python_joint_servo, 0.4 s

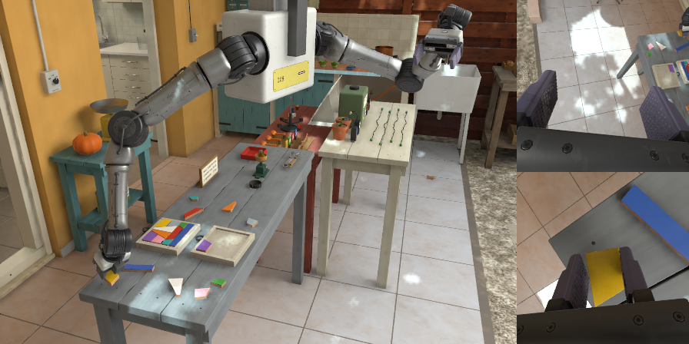R joints -51 47 -2 60 63 -53 -24, -165 -638 926, -53 4 -85, 8 100 -1, 37. L joints 62 31 -31 103 -80 88 -27, 517 104 1541, 0 -82 -57, -100 0 -1, 94. Torso joints 690. Base. Camera 946 -1261 1801, -57 71 -42, 78 62 -1
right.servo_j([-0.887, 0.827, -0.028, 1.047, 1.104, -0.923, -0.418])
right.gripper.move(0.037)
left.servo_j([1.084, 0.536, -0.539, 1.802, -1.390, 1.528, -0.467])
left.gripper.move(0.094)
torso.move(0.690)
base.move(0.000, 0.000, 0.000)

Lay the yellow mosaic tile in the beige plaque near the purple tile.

right.servo_j([-1.042, 0.786, 0.042, 1.381, 1.103, -1.014, -0.017])
right.gripper.move(0.000)
